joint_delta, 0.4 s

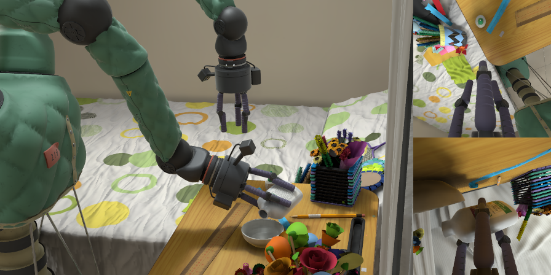R joints 0 57 34 77 4 -56 140, 711 -73 69, 92 7 -38, -18 94 -28, 46. L joints -1 36 23 86 -32 40 26, 557 157 137, 1 0 -100, -1 -100 0, 44. Torso joints 227. Camera 909 -1260 698, -27 89 -37, 96 27 -5

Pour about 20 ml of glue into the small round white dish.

R505481500507495509647491 L501495500505502504498500
